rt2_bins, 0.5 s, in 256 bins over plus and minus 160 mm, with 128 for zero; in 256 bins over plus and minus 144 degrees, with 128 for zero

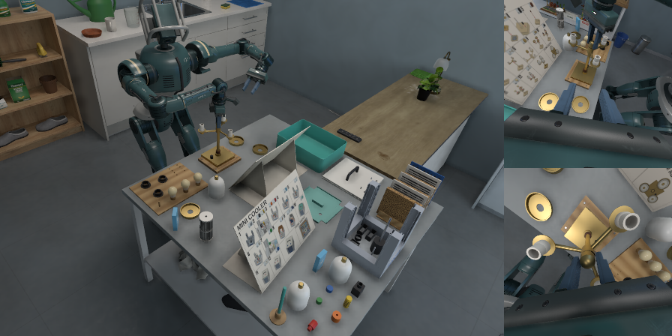R 440 -4 227, -1 -1 -100, 81 -59 0, 29. L 395 263 309, 13 -81 -57, -99 -17 1, 45. Base. Camera 1527 -1063 1193, -48 61 -63, 74 67 8

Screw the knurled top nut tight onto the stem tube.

0 128 129 128 128 128 117 255 128 128 128 128 128 128 152 128 128 128
